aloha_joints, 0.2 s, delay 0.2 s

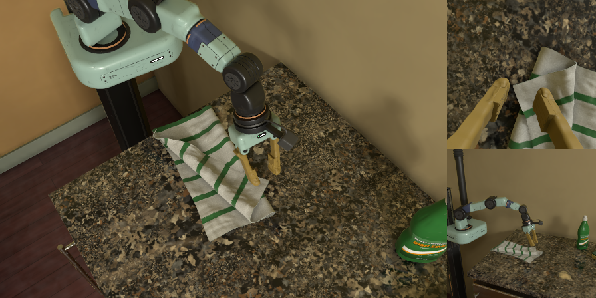R joints -22 62 47 -8 54 23, 512 157 53, 33 1 -94, 5 -100 0, 31. Torso joints 772. Camera 904 -92 827, -51 22 -83, 46 89 -5
[-0.385, 1.077, 0.812, -0.138, 0.938, 0.394, 0.31, 0.772]

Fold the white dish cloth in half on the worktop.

[-0.392, 1.142, 0.721, -0.137, 0.951, 0.387, 0.34, 0.772]
